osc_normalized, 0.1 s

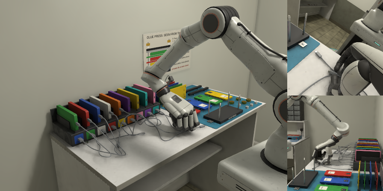R 544 -8 3, -1 -15 -99, -96 -26 5, 3, tips 24 49 155, 25 85 156, 9 61 106, -14 57 94, -30 56 85. Base. Camera -288 748 572, 79 -51 -34, -55 -84 -2

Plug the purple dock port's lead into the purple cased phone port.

[0.004, 0.004, -0.005, 0.000, 0.000, 0.000, 0.96, 0.000, 0.000, 0.000, 0.000, 0.000, 0.000, 0.000, 0.000, 0.000, 0.000, 0.000, 0.000, 0.000, 0.000, 0.000, 0.000, 0.000, 0.000]
